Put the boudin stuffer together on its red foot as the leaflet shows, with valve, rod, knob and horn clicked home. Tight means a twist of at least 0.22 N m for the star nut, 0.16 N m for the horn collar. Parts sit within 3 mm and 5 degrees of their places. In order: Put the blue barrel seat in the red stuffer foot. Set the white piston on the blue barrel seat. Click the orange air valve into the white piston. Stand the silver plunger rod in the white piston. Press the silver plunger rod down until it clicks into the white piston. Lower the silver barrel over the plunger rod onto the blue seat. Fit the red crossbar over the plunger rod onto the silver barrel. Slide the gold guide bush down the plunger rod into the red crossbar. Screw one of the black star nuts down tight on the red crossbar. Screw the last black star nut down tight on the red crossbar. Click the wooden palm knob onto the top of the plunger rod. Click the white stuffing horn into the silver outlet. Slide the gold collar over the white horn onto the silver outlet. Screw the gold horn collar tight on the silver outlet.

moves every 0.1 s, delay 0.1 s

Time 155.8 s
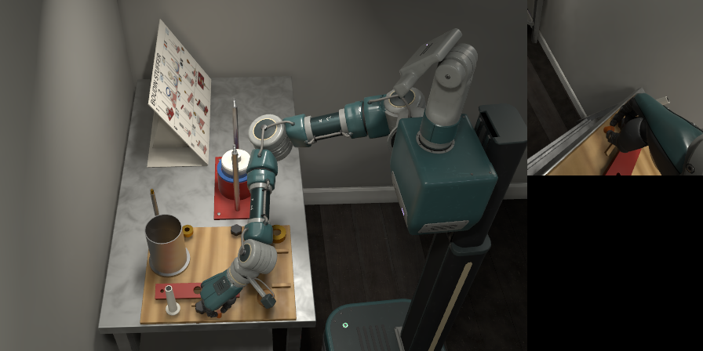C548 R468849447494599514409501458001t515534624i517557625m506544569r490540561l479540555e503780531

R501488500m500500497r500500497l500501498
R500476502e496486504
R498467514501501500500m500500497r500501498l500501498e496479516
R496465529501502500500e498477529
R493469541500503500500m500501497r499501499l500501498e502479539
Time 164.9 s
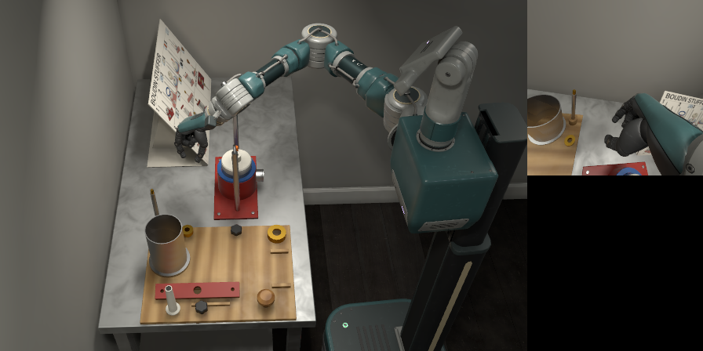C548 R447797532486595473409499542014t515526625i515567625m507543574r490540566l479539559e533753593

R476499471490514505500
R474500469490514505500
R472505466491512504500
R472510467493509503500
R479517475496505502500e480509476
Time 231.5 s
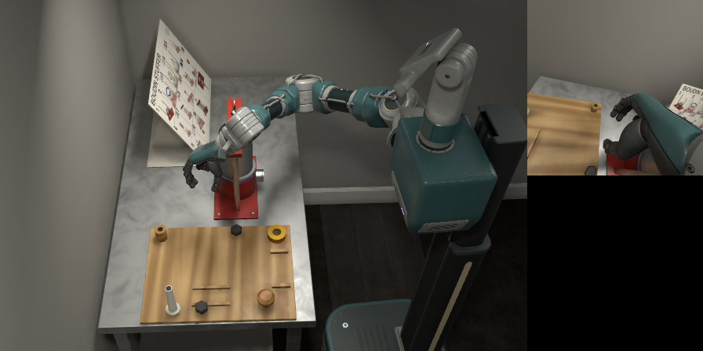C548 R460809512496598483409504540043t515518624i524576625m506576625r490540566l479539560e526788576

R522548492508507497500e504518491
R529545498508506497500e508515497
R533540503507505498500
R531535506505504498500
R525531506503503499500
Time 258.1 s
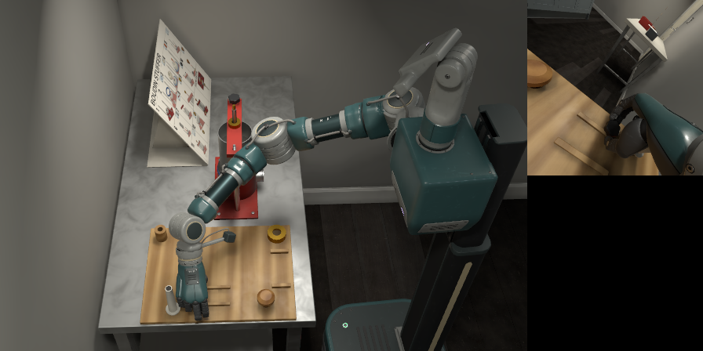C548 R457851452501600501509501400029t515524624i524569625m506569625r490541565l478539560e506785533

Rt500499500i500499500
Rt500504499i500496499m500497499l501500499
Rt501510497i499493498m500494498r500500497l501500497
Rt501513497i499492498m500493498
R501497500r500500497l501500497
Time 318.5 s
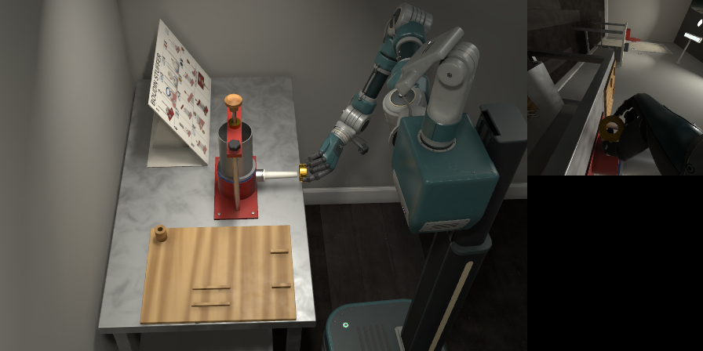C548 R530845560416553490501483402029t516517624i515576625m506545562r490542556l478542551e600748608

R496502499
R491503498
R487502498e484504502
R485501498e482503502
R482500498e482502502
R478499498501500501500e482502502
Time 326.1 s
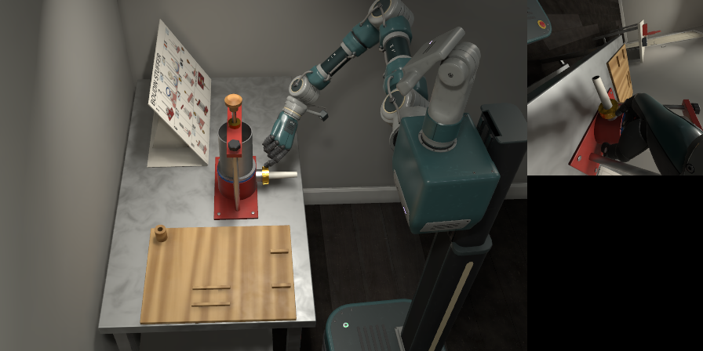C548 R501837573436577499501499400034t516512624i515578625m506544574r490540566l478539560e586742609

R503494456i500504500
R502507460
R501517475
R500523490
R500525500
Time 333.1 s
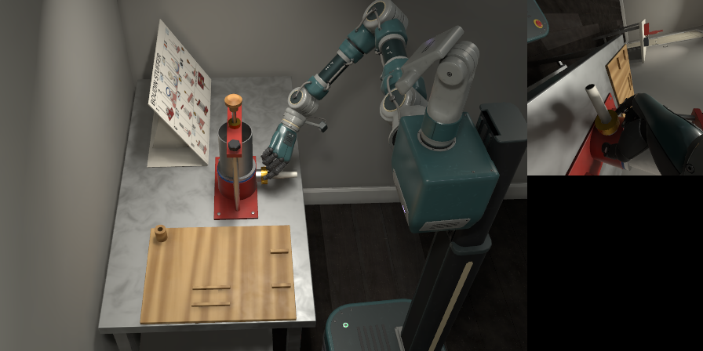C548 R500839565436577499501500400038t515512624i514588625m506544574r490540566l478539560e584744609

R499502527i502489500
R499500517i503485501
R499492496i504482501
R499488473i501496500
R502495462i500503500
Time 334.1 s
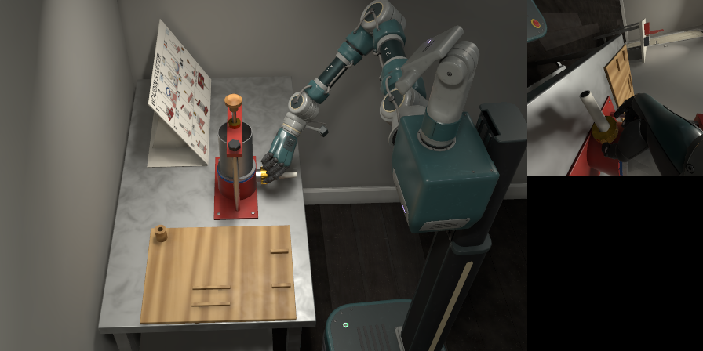C548 R500843558437577500501500400035t515512624i515581625m506544574r490540566l478539560e580749609

hold
R501501500
hold
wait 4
R501498499
hold
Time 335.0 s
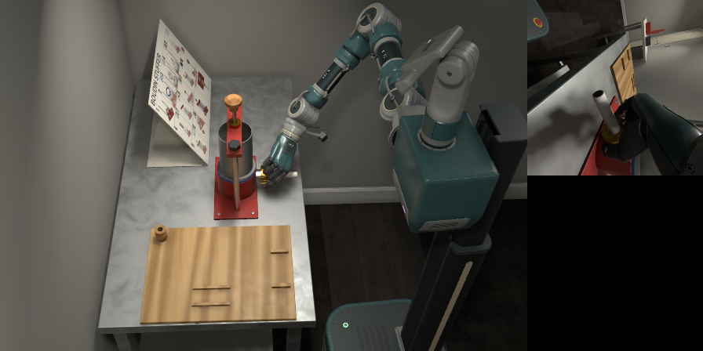C548 R500847559437577500501500400035t515512624i515581625m506544574r490540566l478539560e579750609

hold
hold
R500494504
R500488509
R500483512
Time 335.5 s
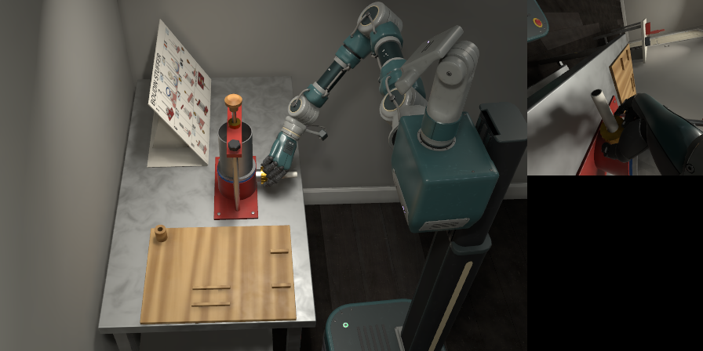C548 R500844561437577499501500400037t515512624i515584625m506544574r490540566l478539560e581748609

R500482514e514490500
R499486519i500495500
R499492524i500493500
R499499527i501490500
R499502524i502487500
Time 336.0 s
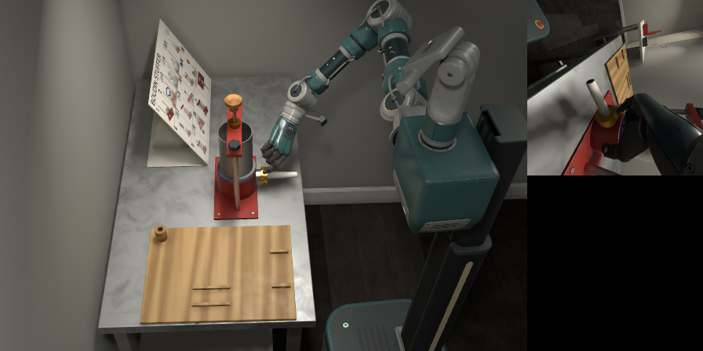C548 R500838570436577498502499400040t515512624i512591624m506544574r490540566l478539560e586744609

R499496506i504484501
R499488482i502492500
R501489466i500502500
R502501462i499505500
R501516472
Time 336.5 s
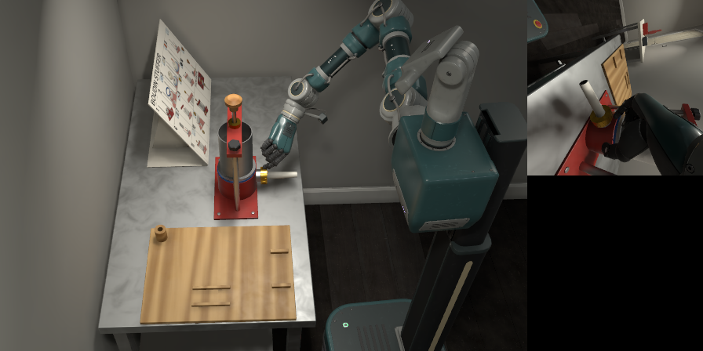C548 R500836562436577500501500400034t515513624i515579625m506544574r490540566l478539560e585743609

R501524485
R500524495
R500518500
R500505505
R500492508
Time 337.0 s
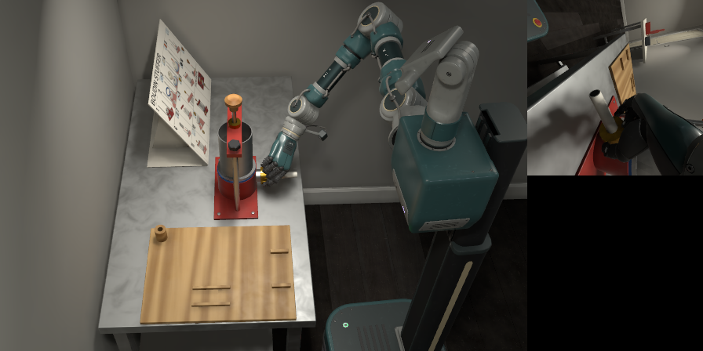C548 R500845559437577499501500400035t515513624i515581625m506544574r490540566l478539560e580749609

R500484512
R500482515
R500486520i501495500
R499492524i501493500
R499498526i501491500
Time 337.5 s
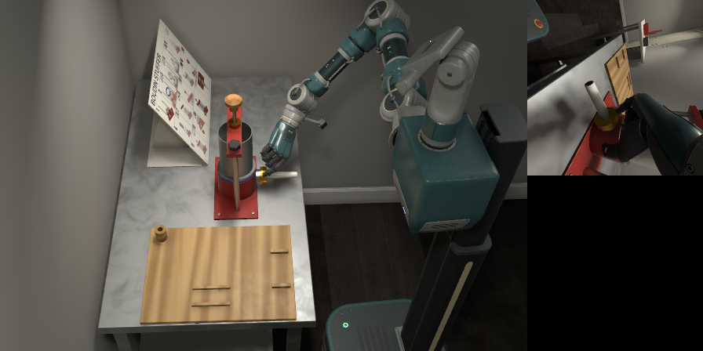C548 R500838567436577499502499400039t515512624i513589625m506544574r490540566l478539560e585744609

R499503527i502488501
R499506519i504485501
Ri503492500
Ri500501500e494495499
R501498498i499504500
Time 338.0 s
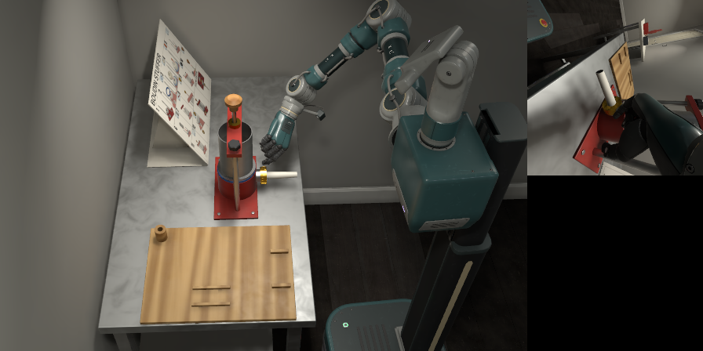C548 R499839575436577499501500400033t515513624i516577625m506544574r490540566l478539560e584744609

Ri499504500e492493499
hold
Re491493499
hold
R501496495t500497500i500503500e495493499
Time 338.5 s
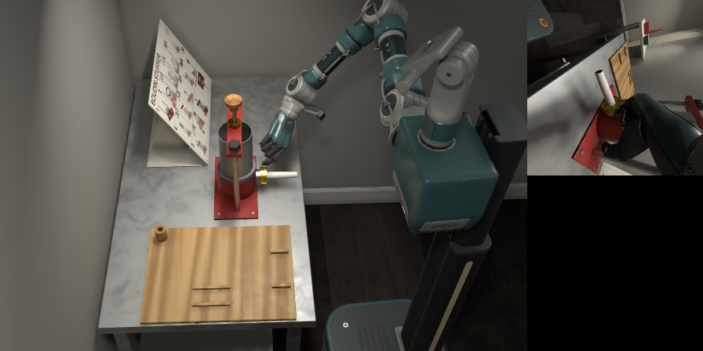C548 R500839575437578500501500400035t515513624i515581625m506544574r490540566l478539560e581740608

R501486483e498490498
R502484472502500500500i500503500
R502493465505500500500
R501507467509500500500
R501518476511500500500
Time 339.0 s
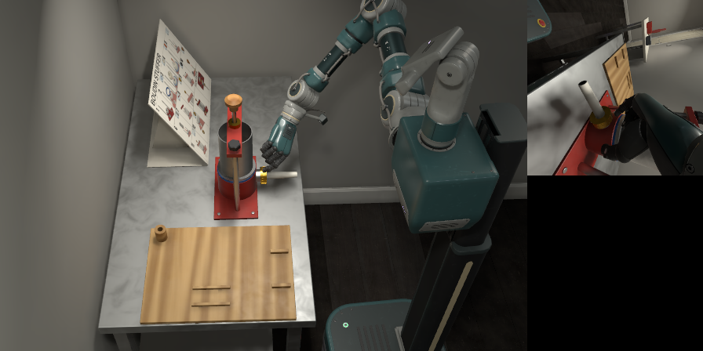C548 R500836562437577505501508400039t515510624i515584625m506544574r490540566l478539560e578737608

R501521487512500500500
R501518494511500500500
R501514496509500500500
R501509497506500501500
R501505498504500500500
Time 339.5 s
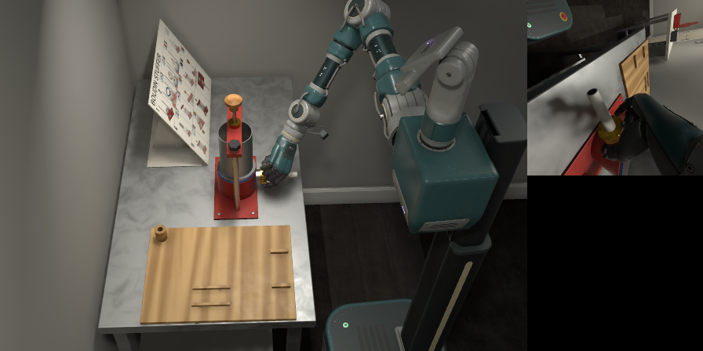C548 R500845559436575519501525403039t515510624i515584625m506544574r490540566l478539560e568739607

hold
hold
hold
Rt500501500i500499500
Rt500506500i500495500
Rt500505500
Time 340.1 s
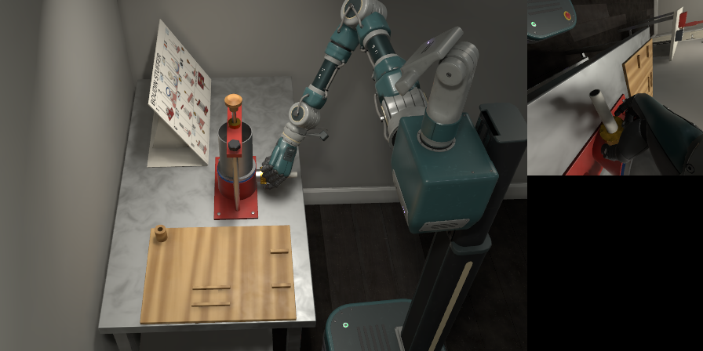C548 R500845559437575520501526404037t515512624i515583625m506544574r490540566l478539560e567738606

Rt500504500i500495500
Rt500503500i500495500
Rt500503500i500495500
Rt501505500i501495500
Rt501516498i501484498m500500497r500500498l501501498
Rt502526494i503474494r500500497
Rt502528493i503472493m500500497r500500497l501500497
Rt502530493i504470492m500500497r500500497l501500498
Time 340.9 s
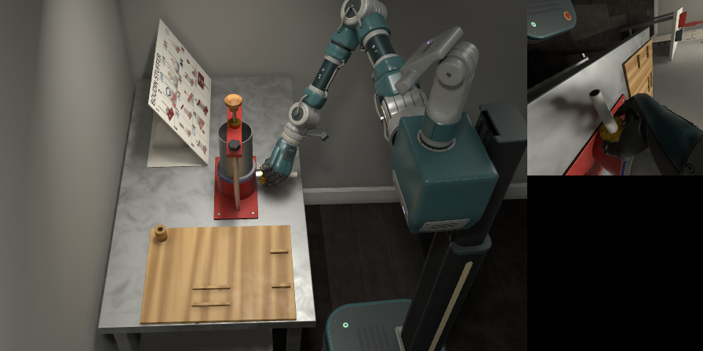C548 R500845559437575520501526404028t515517624i515577625m506544572r490540564l479540558e567738606

R501499500498500501500m500500497r500500497l500500498
R500499500494500501500m500500497r500500497l500500498
R500499500491500500500t502529492m500500497r500500497l500500498
R501500500490500499500
R500500500489500500500m500500497r500501497l500501498
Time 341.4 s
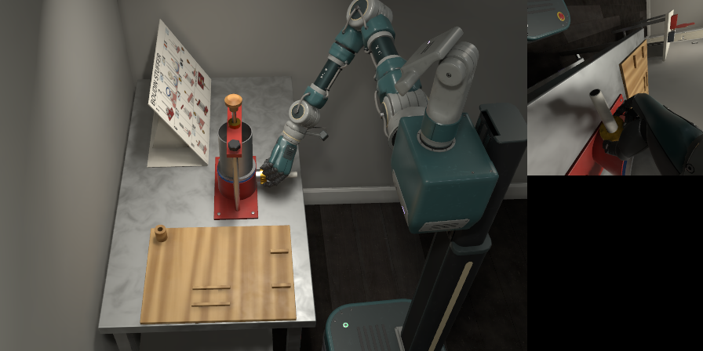C548 R500845559436576513501517401028t515518624i516577626m506544567r490540559l479540554e574743608

R500499499488500500500
R500499500487500500500m500500497l500501498
R500499500485500500500
R500499500485500500500t503529493m500501498r500501499l500501499
R500499501485500500500
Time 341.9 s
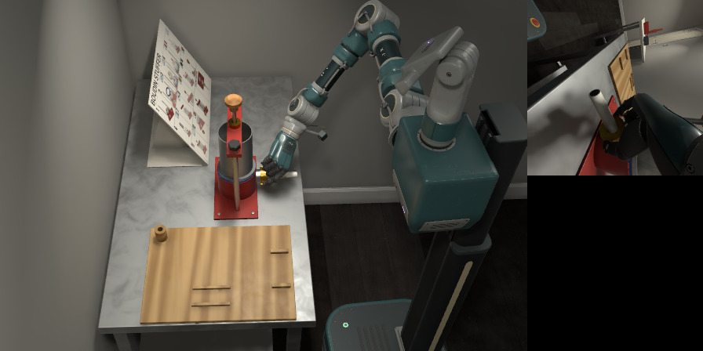C548 R500845559437577494500493400028t515517624i516576626m506544563r490541557l478541552e577748609

R500499501485500500500
R500500501485500501500t503530492r499502499
R500500501485500501500
R500500502485500500500
R500500502484500500500
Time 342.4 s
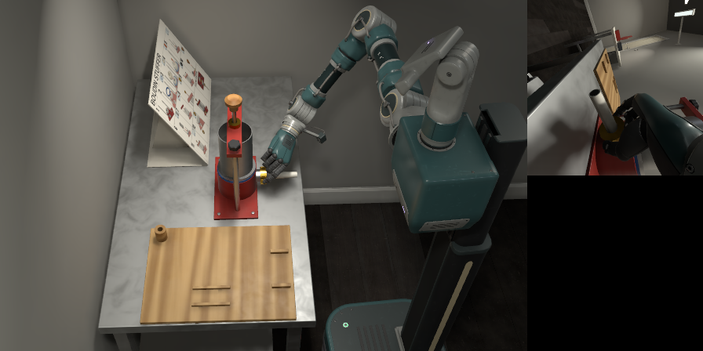C548 R500845559436573474500466406029t515517624i517576626m506545562r490543556l478542551e575754609

R500500501485500500500
R501500501490500500500
R501499500
Rt504529493
hold
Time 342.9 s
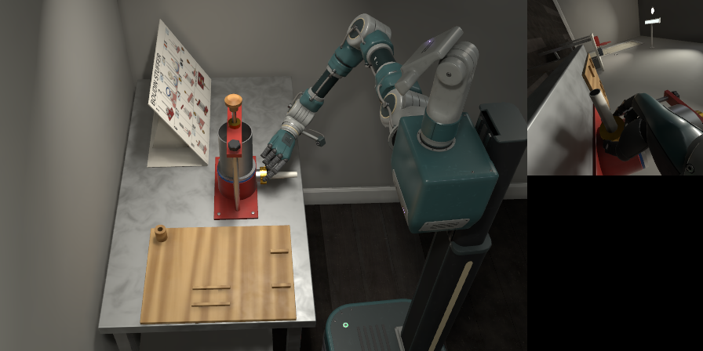C548 R500845560437567462500451413028t514518624i517577626m506545562r489543556l478542551e573757609

Rt504523495i501476494
R501499499t501509499i500490499
Rt500499500i500501500
Rt500499500i500501500
Rt500499500i500502500
Rt500499500i500502500
R502499499t500495500i500505500m500500501r500499501l500500501
R508492503t500491500i499507500m500499505r500498504l501498503
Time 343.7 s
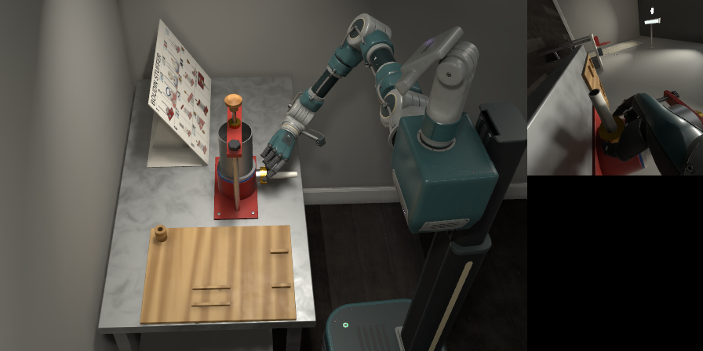C548 R500845560437567462500451413033t515514624i517580626m506545562r489543556l478542551e573757609

R515483509t500494500i499504500m500499506r500499503l501497504
R517472513m500500506r500499506l500499504
R514464515i499500499m500500506l500500503
R510463514t500501500m500500505l500500503
R507466512r500500502
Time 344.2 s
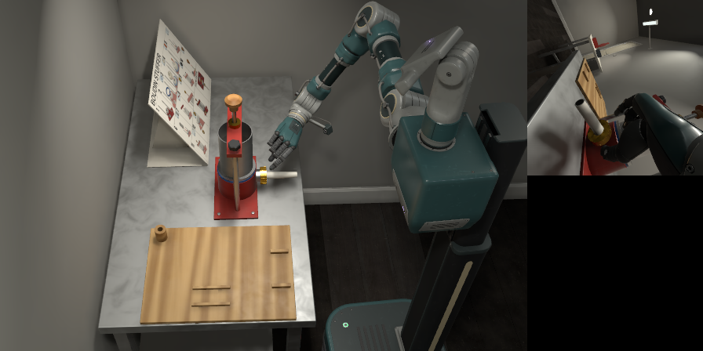C548 R506832566437567462500451413042t515507624i515585625m506544571r490541563l478540557e580743609

R504472509m500500502r500500502l501500502e513483498
R502480506r500500502
R501489503l501500501
Rr500499501
hold
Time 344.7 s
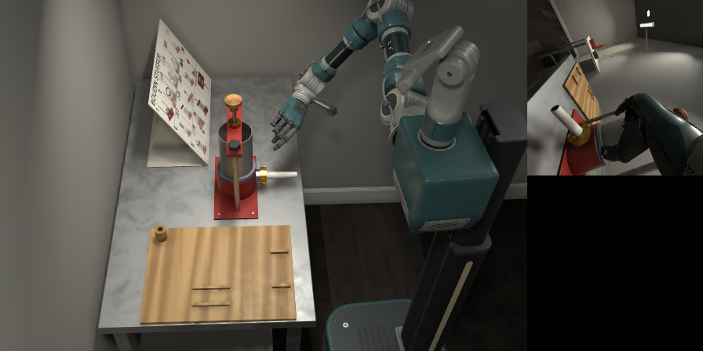C548 R508822569437567462500451413041t515508624i515585625m506544574r490541565l479539559e584736608

hold
hold
hold
hold
hold
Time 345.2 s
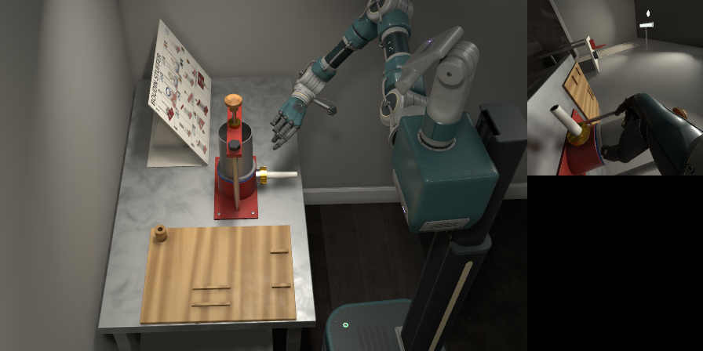C548 R508822570437567462500450413041t515508624i515585625m506544574r490540566l479539559e584737608

hold
hold
hold
hold
hold
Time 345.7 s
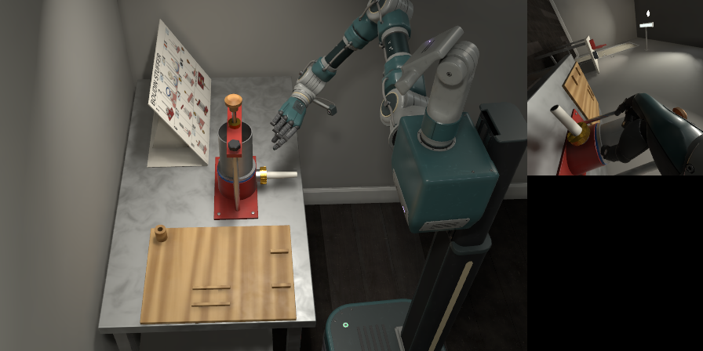C548 R508822570437567462500450413041t515508624i515585625m506544574r490540566l479539559e584737608

done
